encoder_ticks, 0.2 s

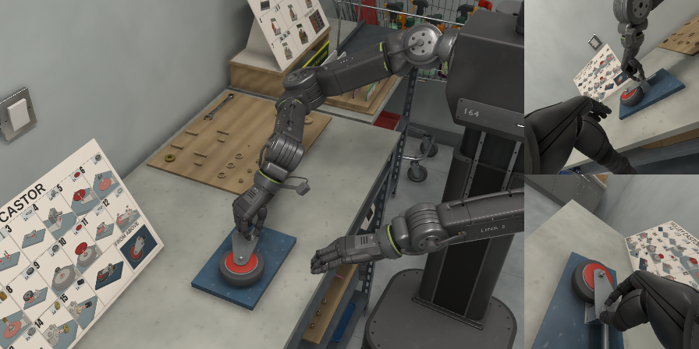R joints 31 59 -35 98 36 -69 52, 553 -395 72, 0 0 -100, 92 -39 0, 3, tips 13 28 105, 15 49 106, 5 38 59, -8 34 54, -18 35 47. L joints 85 3 -106 64 102 -19 -11, 588 -168 117, 12 -27 -96, -41 87 -29, 81, tips 13 10 103, 18 -89 104, 3 -90 105, -11 -90 102, -24 -88 86. Torso joints 770. Base. Camera 1316 101 938, -68 -41 -61, -52 85 0
2405,2719,1646,3163,2454,1262,2636,3,13,28,105,15,49,106,5,38,59,-8,34,54,-18,35,47,3011,2085,840,2777,3206,1832,1922,81,13,10,103,18,-89,104,3,-90,105,-11,-90,102,-24,-88,86,770,0,0,2048

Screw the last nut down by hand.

2405,2719,1646,3162,2454,1262,2636,8,15,24,105,13,53,105,5,38,59,-8,34,54,-18,35,47,3011,2085,840,2776,3206,1832,1922,81,13,10,103,18,-89,104,3,-90,105,-11,-90,102,-24,-88,86,770,0,0,2048
